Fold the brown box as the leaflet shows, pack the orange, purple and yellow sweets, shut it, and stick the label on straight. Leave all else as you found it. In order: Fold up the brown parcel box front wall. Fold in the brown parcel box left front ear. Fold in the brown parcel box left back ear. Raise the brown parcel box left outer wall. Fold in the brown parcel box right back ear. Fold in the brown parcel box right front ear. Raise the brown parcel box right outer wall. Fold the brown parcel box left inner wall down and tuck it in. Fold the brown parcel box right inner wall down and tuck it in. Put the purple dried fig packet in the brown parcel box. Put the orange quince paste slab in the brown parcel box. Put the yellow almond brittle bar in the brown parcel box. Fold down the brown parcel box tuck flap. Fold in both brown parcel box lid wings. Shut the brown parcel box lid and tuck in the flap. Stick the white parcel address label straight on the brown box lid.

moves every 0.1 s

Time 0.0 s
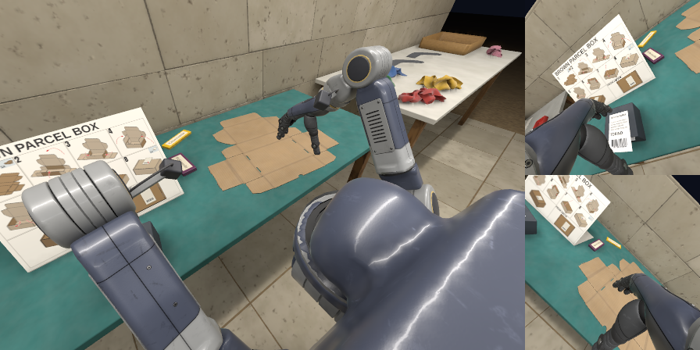C543 R523581372499600500424500565096t515488623i521606624m504606625r487607622l472604602e578589323 L436592307500600500576500435096t515512623i521394624m504394625r487393622l472396602e495595252 E450543

R500499498 L500499499
R500496498 L500497499
R500489499e500491500 L500490498e500491500
R500481499e500482500 L500481498e500482500
R500476498e500478500 L500476498e500477500
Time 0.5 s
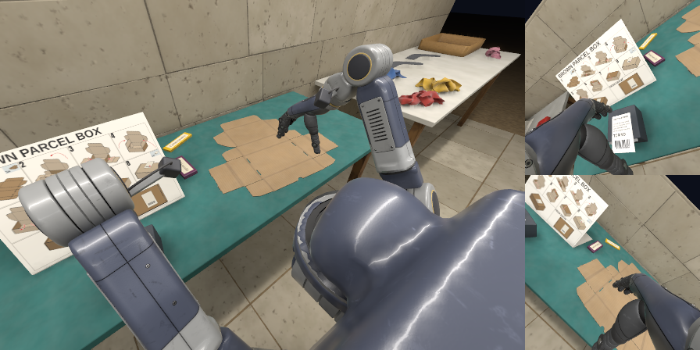C543 R523581372499600500424500565096t515488623i521606624m504606625r487607622l472604602e578588323 L436592307500600500576500435096t515512623i521394624m504394625r487393622l472396602e495595253 E450543

R500475498e500477501 L500475498e500477501
R500477499e500478501 L500477499e500478501
R500483499e500483499 L500483499e500482498
R500491498e500491497 L500491499e501490497
R500497498
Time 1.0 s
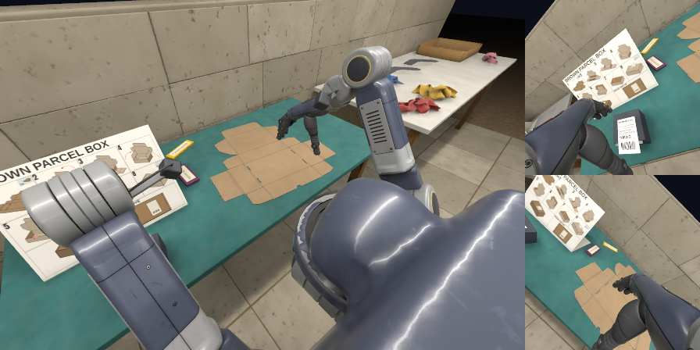C543 R523581372500600499424500565096t515488623i521606624m504606625r487607622l472604602e578589322 L436592307500600500576500435096t515512623i521394624m504394625r487393622l472396602e495595253 E450543

hold
hold
hold
hold
B500498500
B499494499
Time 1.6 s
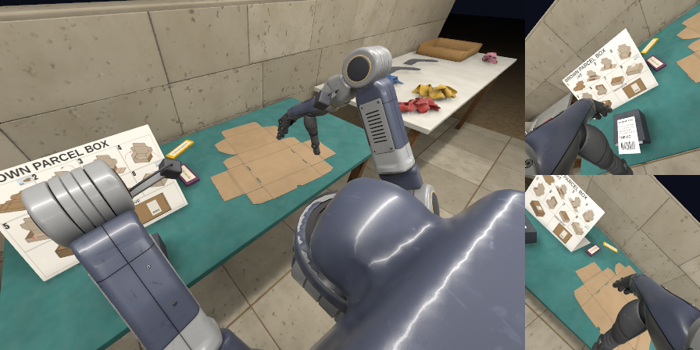C543 R523581372500600500424500565096t515488623i521606624m504606625r487607622l472604602e578589323 L436592307500600500576500435096t515512623i521394624m504394625r487393622l472396602e495595253 E450543

L501500499 B499488498
B498482497
B498477496
B497472495
B497467495
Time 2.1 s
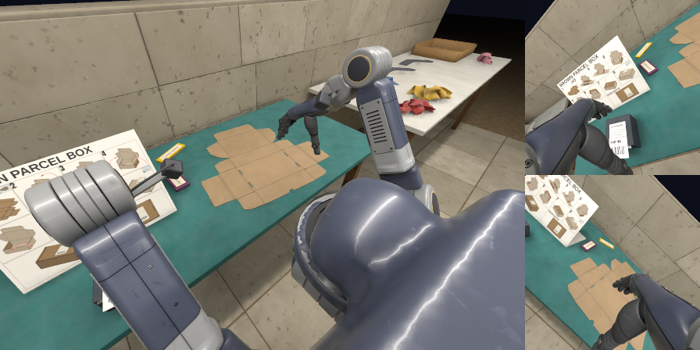C543 R523581372499600499424500565096t515488623i521606624m504606625r487607622l472604602e579589324 L436593307500600500576500435096t515512623i521394624m504394625r487393622l472396602e497595254 E450543

B496462494
B496458493
L501499499 B496454492
B495451492
B495447492
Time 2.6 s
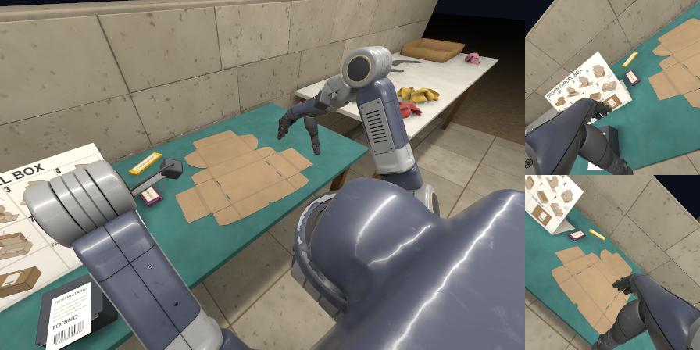C543 R523581372500600499424500565096t515488623i521606624m504606625r487607622l472604602e578589323 L436593307500600500576500435096t515512623i521394624m504394625r487393622l472396602e496595252 E450543

B495444491
B494442490
B494440490
B494439490
B494438490
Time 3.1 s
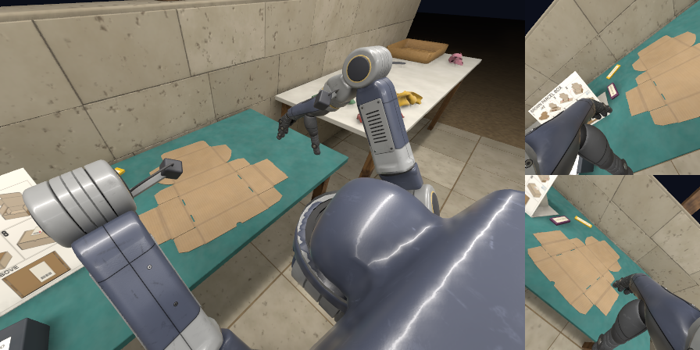C543 R523581372499600499424500565096t515488623i521606624m504606625r487607622l472604602e578589322 L436592307500600500576500435096t515512623i521394624m504394625r487393622l472396602e495595252 E450543

B493437490
B493436489
B494437489
B494438490
B494440490
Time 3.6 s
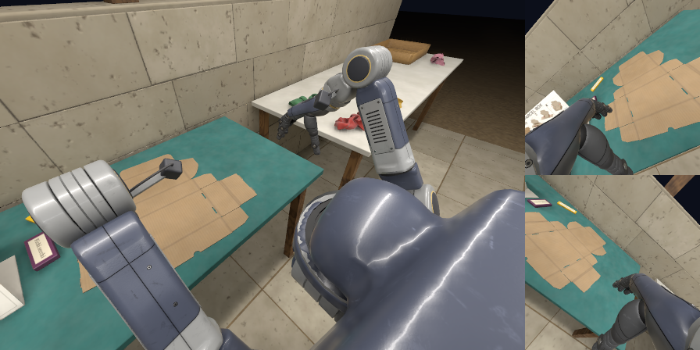C543 R523581372499600499424500565096t515488623i521606624m504606625r487607622l472604602e577589322 L436592307500600500576500435096t515512623i521394624m504394625r487393622l472396602e495595252 E450543

B494442490
B494444491
B494446492
B495449492
B496453492
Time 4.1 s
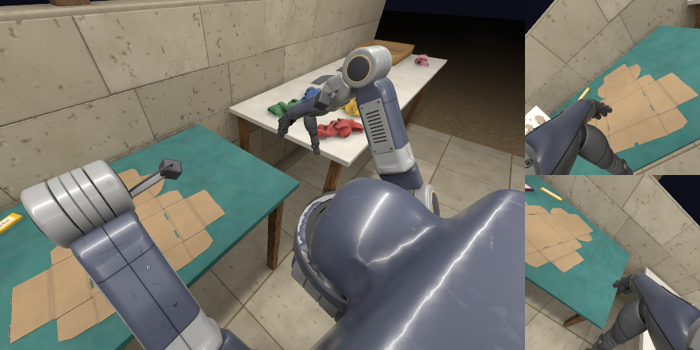C543 R523581372499600499424500565096t515488623i521606624m504606625r487607622l472604602e577589322 L436592307500600500576500435096t515512623i521394624m504394625r487393622l472396602e495595252 E450543

B496457493
B496461494
B497466494
B497471495
B498476496
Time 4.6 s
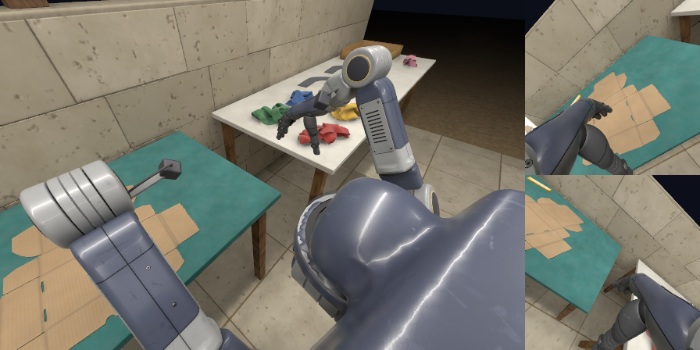C543 R522581372499600499424500565096t515488623i521606624m504606625r487607622l472604602e577589322 L435592306500600500576500435096t515512623i521394624m504394625r487393622l472396602e495595252 E450543

B498481497
B499486498
B499492499
hold
hold
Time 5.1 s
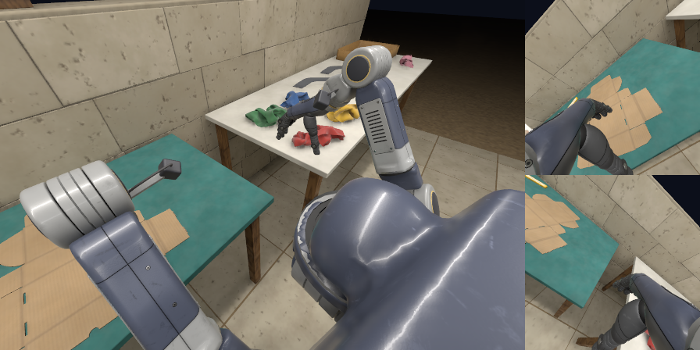C543 R522581372499600499424500565096t515488623i521606624m504606625r487607622l472604602e577589322 L435592306500600500576500435096t515512623i521394624m504394625r487393622l472396602e495595252 E450543

hold
hold
hold
E503501
E520506
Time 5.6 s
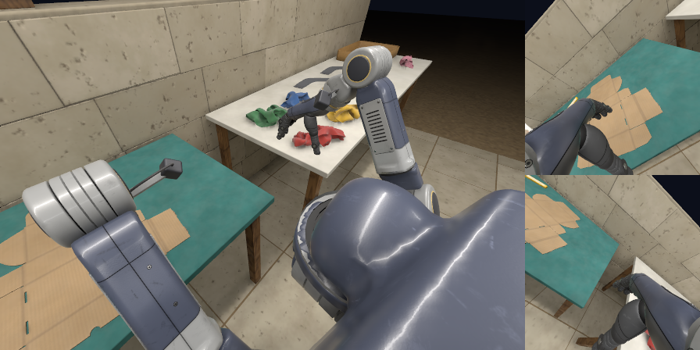C543 R523581372499600499424500565096t515488623i521606624m504606625r487607622l472604602e578589322 L436592307500600500576500435096t515512623i521394624m504394625r487393622l472396602e495595252 E451543

E549515
E583526
E611534
E627539
E627539
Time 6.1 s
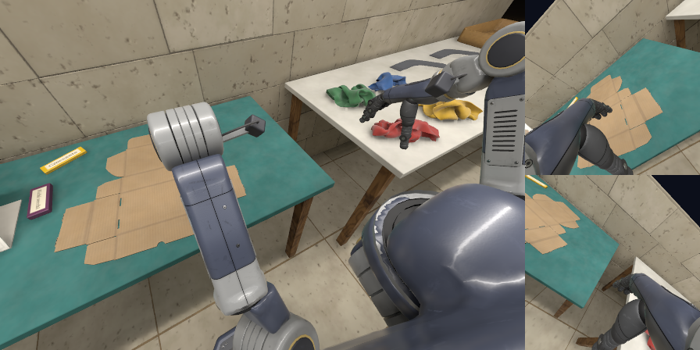C551 R581579350499600500459500591096t515488623i521606624m504606625r487607622l472604602e609586282 L474590328500600500541500409096t515512623i521394624m504394625r487393622l472396602e505593254 E476550

E611534
E581525
hold
hold
hold
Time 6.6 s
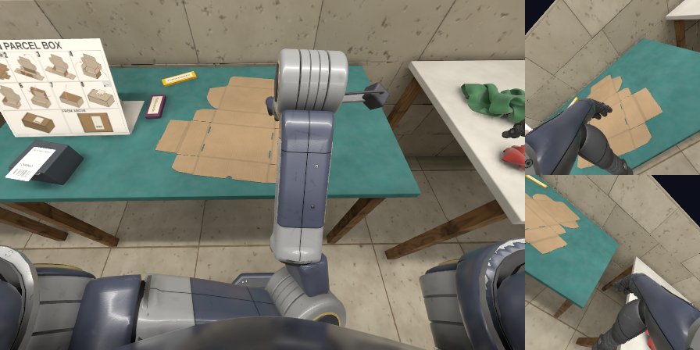C558 R621577309499600500499500600096t515488623i521606624m504606625r487607622l472604602e620584235 L515588332500600500501500400096t515512623i521394624m504394625r487393622l472396602e513590252 E499558

hold
hold
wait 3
L498498501
L498495504502500499500
L499492507504501498500e498502509
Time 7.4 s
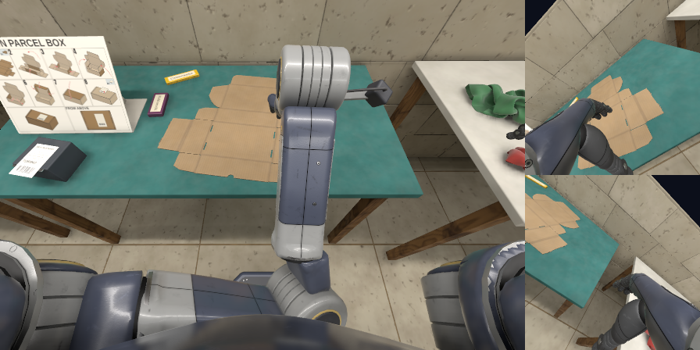C558 R622577308499600500500500600096t515488623i521606624m504606625r487607622l472604602e620584234 L516587333500600501500501400096t515512623i521394624m504394625r487393622l472396602e513590252 E500558

L499489511505501498500e496504515
L498487515506502498500e495503520
L497483518507503497500e495503522
L496480520508503497500e493503525
L496478522509503497500e491504528
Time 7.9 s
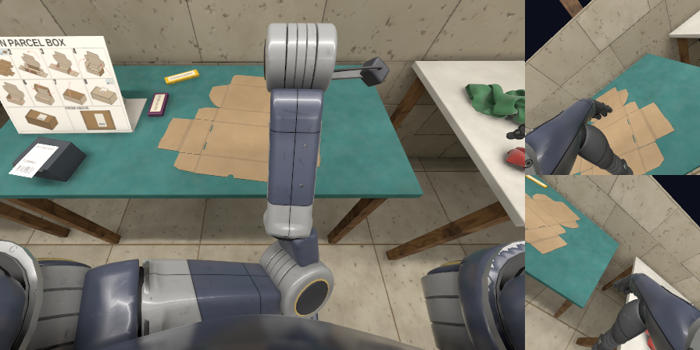C558 R622577308499600500500500600096t515488623i521606624m504606625r487607622l472604602e620584234 L515579342505599512496513401096t515512623i521394624m504394625r487393622l472396602e510592263 E500558

L495477523510504498500e488505530
L494476523511505499500e484506532
L493476523512505500500e480506534
L493478523512506501500e477507534
L492480522511507502500e473506536
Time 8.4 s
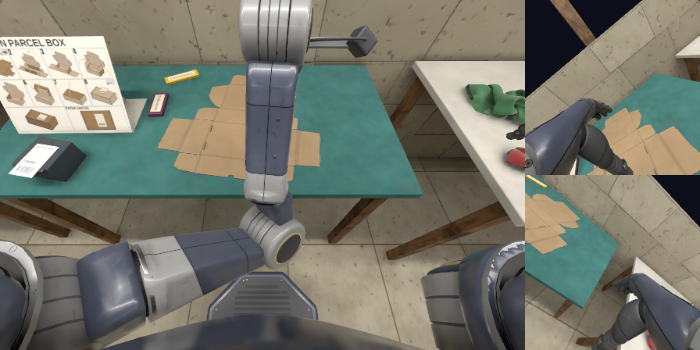C558 R622577308499600500500500600096t515488623i521606624m504606625r487607622l472604602e620584234 L513566356507595532487533406096t515512623i521394624m504394625r487393622l472396602e501594281 E500558

L491483521510508504500e469505536
L491488520509508506500e465506534
L490494518507509507500e461506531
L489500516505509508500e458506528
L487507515504509508500e455506525
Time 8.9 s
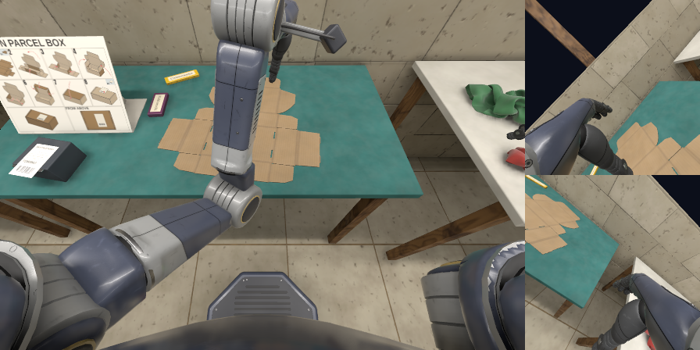C558 R622577308499600500500500600096t515488623i521606624m504606625r487607622l472604602e620584234 L508561368502589545468543415096t515512623i521394624m504394625r487393622l472396602e481597299 E500558

L486515514501509509500e452506521
L484521512498509510500e452505517
L481527510496509510500e450504513
L478534507494508509500e449505508
L476538504492507508500e450504504
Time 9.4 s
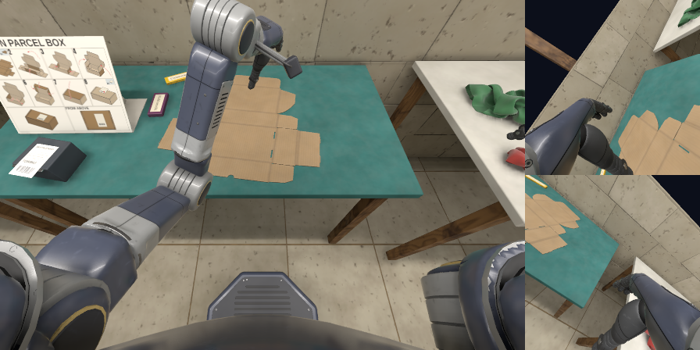C558 R622577308499600500500500600096t515488623i521606624m504606625r487607622l472604602e620584234 L500572374493590542449533421096t515512623i521394624m504394625r487393622l472396602e455600307 E500558

L474541501490507507500e453503500
L472543498488506506500e455503496
L471544494487505505500e457502493
L470543491486504504500e460502490
L470541489486503502500e463502488
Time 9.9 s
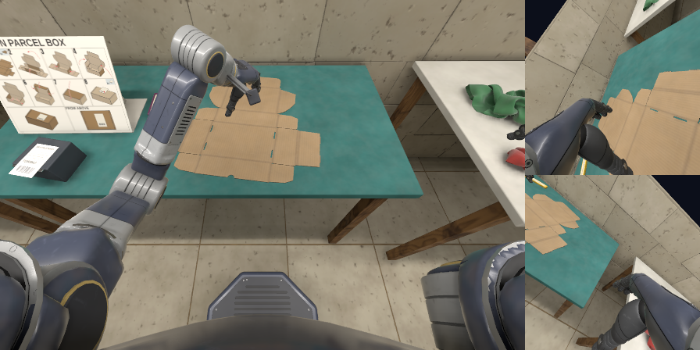C558 R622577308499600500500500600096t515488623i521606624m504606625r487607622l472604602e620584234 L484599372484596521437507423096t515512623i521394624m504394625r487393622l472396602e430602304 E500558

L472539486486502501500e466502487
L474536484487502500500e470502487
L476532483488501499500e474501486
L478528484488500499500e478500487
L481524485490500499500e482500488
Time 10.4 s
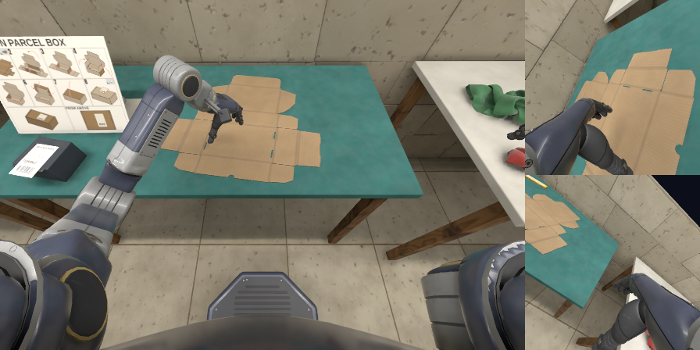C558 R623577308499600500500500600096t515488623i521606624m504606625r487607622l472604602e620584234 L471618363485599498435488425096t515512623i521394624m504394625r487393622l472396602e415603297 E500558

L485520486491500499500e485501490
L488515487493500498500e488500491
L491511490495500498500e491500493
L494507493496500499500e494500496
L496504496e497500499
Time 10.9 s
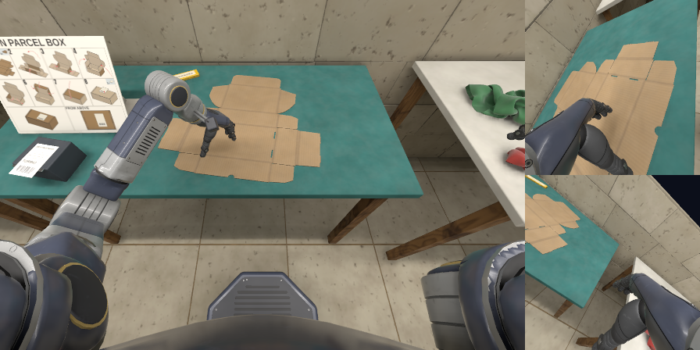C558 R623577308499600500500500600096t515488623i521606624m504606625r487607622l472604602e620584234 L465626357487598486434481427096t515512623i521394624m504394625r487393622l472396602e409603292 E500558

L498501498
hold
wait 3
L499499498
L498499498
hold
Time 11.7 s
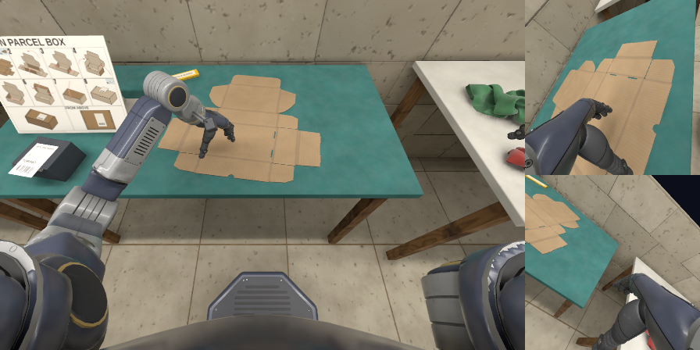C558 R623576308499600500500500600096t515488623i521606624m504606625r487607622l472604602e620584234 L464626356487598486434481427096t515512623i521394624m504394625r487393622l472396602e408603292 E500558

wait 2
Lt509495502i500496498m500499500
Lt540471500i501488494m500489498r500496499l500499500
Lt559440485i504472483m500473493r498485494l497496497
Lt549415465i505464474m500465486r497476489l493489491
Lt508411452i505470476m500469483r496473484l490483485
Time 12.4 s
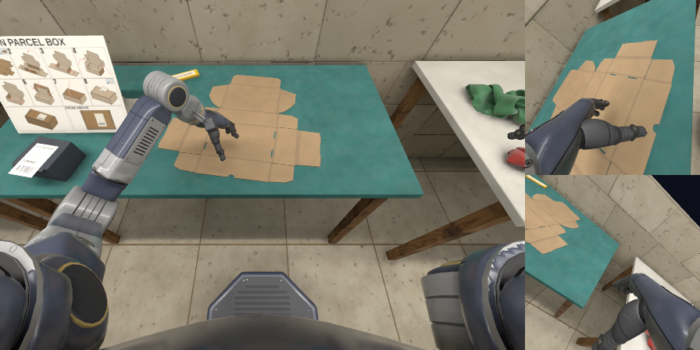C558 R623576308499600500500500600096t515488623i521606624m504606625r487607622l472604602e620584234 L464626356487598486434481427074t575460612i524371612m504369619r486379616l470394601e408603292 E500558

Lt483438463i503486486m500483488r497482487l491486487
Lm500490491r498489491
Li500499498m501494493r499493492l497496495
Lt494496498i500499499r499494493l498496496
Rt509505502i500504498m500501500
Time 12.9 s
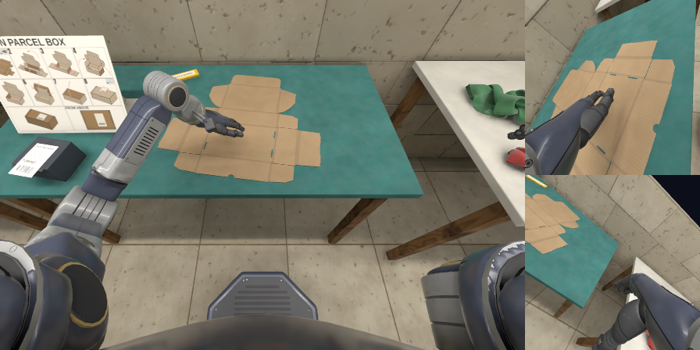C558 R623576308499600500500500600096t515488623i521606624m504606625r487607622l472604602e620584234 L464626357487598486434481427030t558398575i527357597m505348603r483357600l461382591e408603292 E500558

Rt540529500i501512494m500511498r500505499l500501499 Lm500499499l499495494
Rt559560485i504528483m500527493r498515494l497504497 Lt499500501l499497496
Rt549585465i505536474m500535486r497524488l493512491 Lt500499500
Rt508589452i505530476m501530483r496527484l489518485
Rt483562463i503514486r497518488l491516485
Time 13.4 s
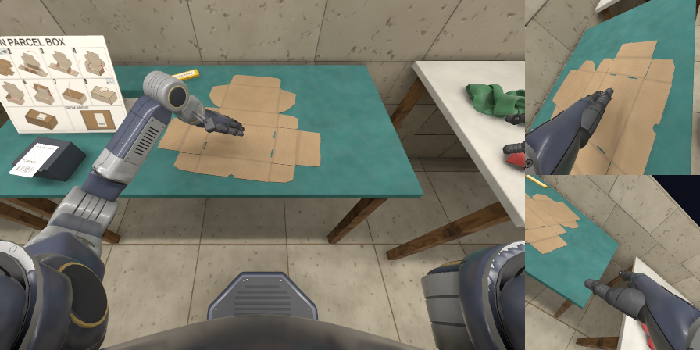C558 R623576308499600500500500600065t580556603i525635607m504637616r485626614l468610599e620584234 L464626357487598486434481427029t556396575i527356597m505347602r482355597l460379588e408603292 E500558

Ri501504495m500510491r498510492l494510488 Lt501500500
Rt488510494i500501498m500506495r499505494l498503496
Rt494504498m500504496r499505494l499502497
R492504505499498500500m500503497r500505494 L492500504
R483511513498496499500 L480502512499499500500t498499500
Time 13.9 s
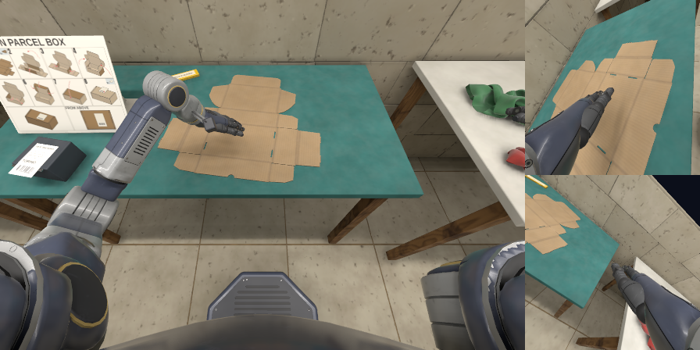C558 R622577308499600500500500600030t557603574i527643597m504652603r482642600l461621588e620584234 L464626357487598486434481427030t558397574i527356597m505347602r482355597l460380588e408603292 E500558

R474518522498494499500m500501499r500502498 L468504520499499501500
R467524528497493499500 L460504525499499501500
R463527530496492498500 L456504527499498501500t500500501
R463527530497492498500e498505523 L455505527499498501500t501501500
R463526530497492499500e497505525 L456505526498499502500
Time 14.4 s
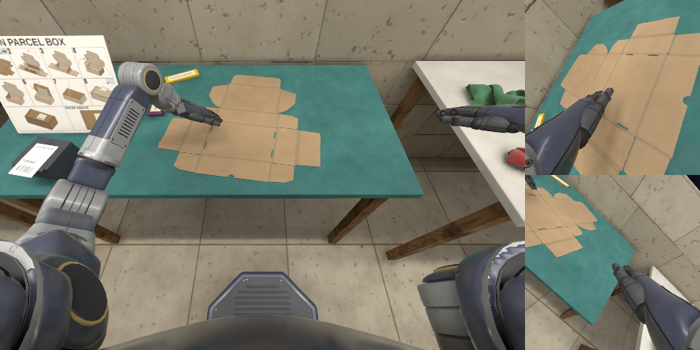C558 R605590323502600493486507599030t555604574i527644596m504653602r482645597l461621588e620589245 L443629370486597482437477426030t557397574i527356597m505347602r482355597l460380588e405597294 E500558

R464526530497492499500e496506529 L456504527499499502500t499500500
R464527531497492499500e494506531 L457505528499498501500t498499500
R464527531497492499500e493504532 L457505527499498501500
R463527531497491499500e492503533 L461504524500499502500t499499500
R463527531497491499500 L469503518500499502500
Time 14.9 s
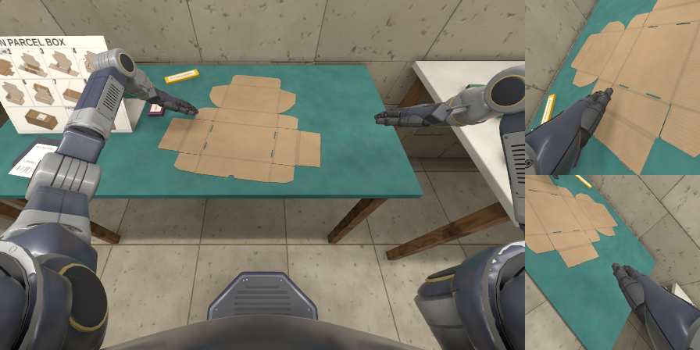C558 R587604339506599487472514595030t555604574i527644596m504653602r482645597l461621588e617591262 L421632384484596479439473425029t555396574i527356597m505347602r482355597l460379588e406586302 E500558

R464527530497492499500 L481501510
R464527530497492499500 L492500503t501500500
R464527530497492499500
R464526531497492499500
R464526531497492499500e479496536 Lt499500500
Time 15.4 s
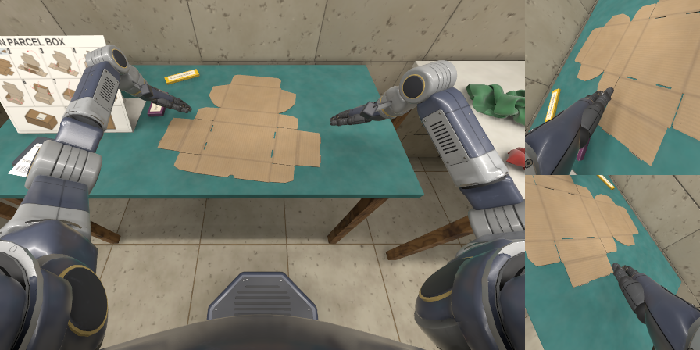C558 R565621357511597480457523587030t555604574i527644596m504653602r482645597l461621588e608592282 L414632388483596479440473425030t557397574i527356597m505347602r482355597l460379588e408583305 E500558

R465526531497492499500e476495535 Ll500498497
R469523527498493499500e475496531
R475519522499494499500
R485511513500496500500 Lt499499500
R494503504
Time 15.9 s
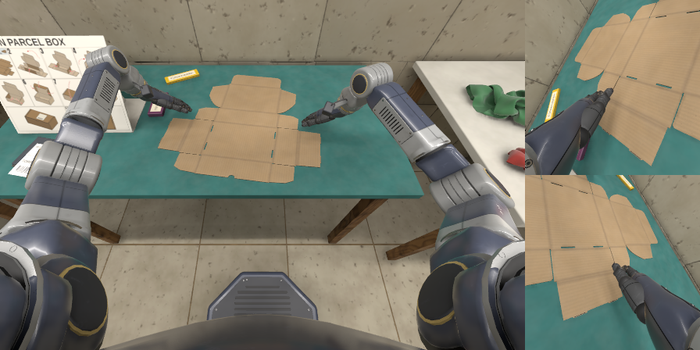C559 R551633370515596476447528580030t555604574i527644596m504653602r482645597l461621588e597590296 L415633388483596479440473425029t556396574i527356597m505347602r482355597l461380588e408583304 E500558

Lt501500500
Lt500500501
Lt501500500
Lt499500500
L501499499
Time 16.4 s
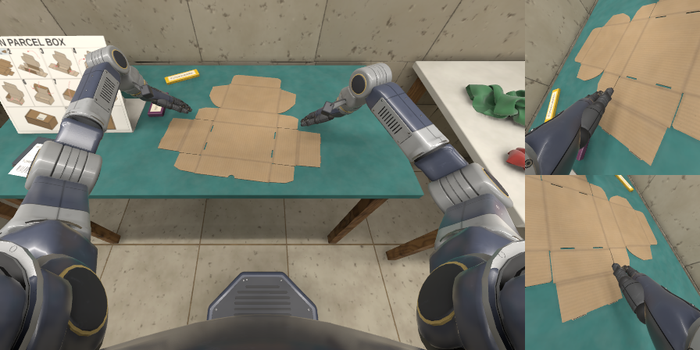C559 R550633370515596477447527580030t555604574i527644596m504653602r482645597l461621588e596590296 L414633388483596479440473425030t557396574i527356597m505347602r482355597l461379588e408583304 E500558

R501499498 L501499499t497499500
L501499499t495498500
Lt498499500
Lt501501500
hold
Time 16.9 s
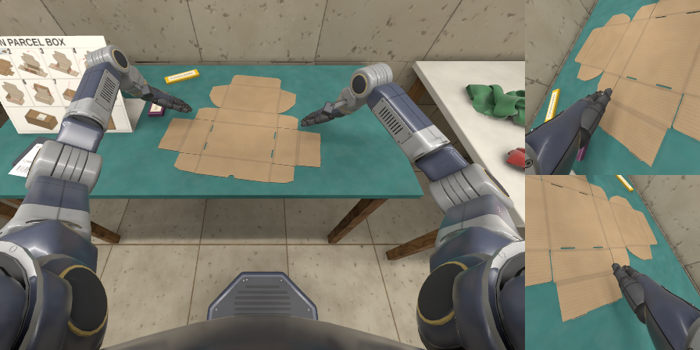C559 R551633370515596477447527580030t555604574i527644596m504653602r482645597l461621588e597590296 L415633388483596479440473425029t554395574i527356597m505347602r482355597l461379588e408583304 E500558

R500501500 L500501499t502501500
R499506501 L500506500
R499511502 L500511501
R499515503 L500514502
R500516503 L500515501
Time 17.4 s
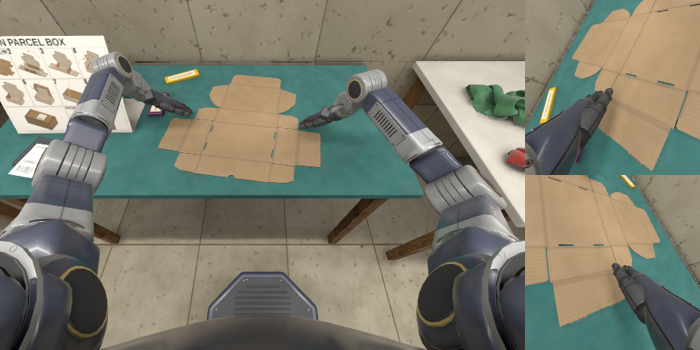C559 R550638372515596477447527580030t555604574i527644596m504653602r482645597l461621588e595592296 L415638389483596479440473425029t556396574i527356597m505347602r482355597l461379588e410583305 E500558

R500514501 L500514500500500500500
R500512500 L499512499
R500509499 L500509499
R500506499 L501505499
L501503498m500501502
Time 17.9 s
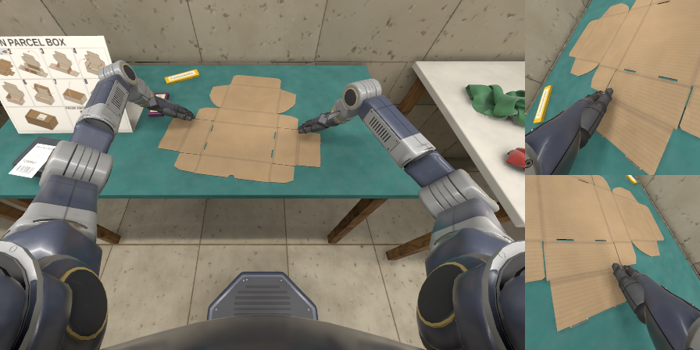C558 R550643372515596478447527580030t555604574i527644596m504654601r482645597l461621588e594594296 L414643390483596479440473425030t556396574i527356597m504346601r482355597l461379588e412585306 E500558

hold
hold
R496500499 L504501497m500502502
R493499498m500499501 L507500495
R490499495 L508500492
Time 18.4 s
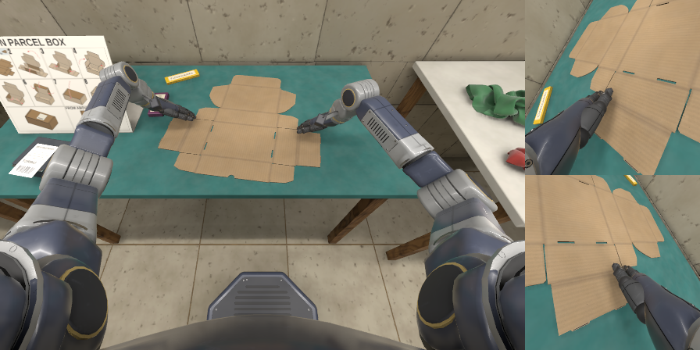C558 R549643372515596478447527580030t555604574i527644596m504654601r482645597l461621588e593595296 L416643389483597480440474424030t556396574i527356597m503346601r482355597l461379588e411586305 E500558

R491499491e500498502 L507499488
R493499487 L505499483
R497499483m501499502 L502500480m502502503e488510486
R500499479499498500500m502499501 L502500477499499500500
R504499476499496500500m504499501 L503500474499498500500
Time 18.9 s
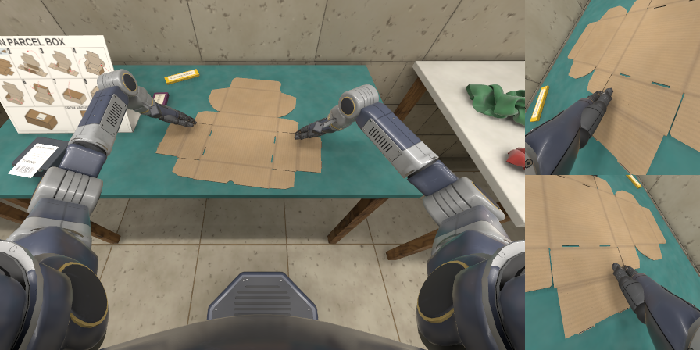C559 R546642365515596478447527580030t555604574i527644596m502653602r482645597l461621588e596596292 L418643381483596479441474424030t556396574i527356597m502346602r482355597l461379588e405593297 E500558

R509500474499495500500m504500500 L503500472499498500500m504502502
R514500474499496500500m504500500 L504500470498498500500m504502502
R518500474499496499500 L508500470498498500500m504501501l500501500
R520500475500497499500 L511500470499498501500m503502502
R522500476500497500500e513503476 L513500470499498501500e496513479
